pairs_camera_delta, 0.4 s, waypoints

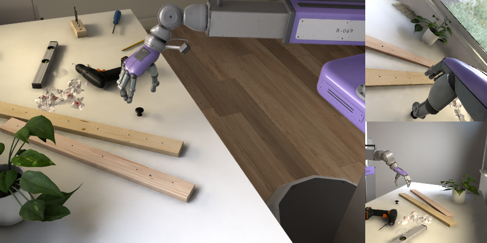R -119 -81 1214, -5 77 63, -78 37 -51, 70, tips 15 5 122, 21 90 123, 4 90 123, -12 90 120, -28 91 104. Camera 842, 5 -77 -63

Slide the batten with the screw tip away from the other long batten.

position x=-41 y=+66 z=+2 rotation rx=+1.4 ry=-21.2 rz=-17.5 grip=-1 thumb thumb_x=+0 thumb_y=+0 thumb_z=+1 index index_x=+0 index_y=+0 index_z=+0 middle middle_x=+0 middle_y=+0 middle_z=+0 ring ring_x=+0 ring_y=+0 ring_z=+0 little little_x=+0 little_y=+0 little_z=+0
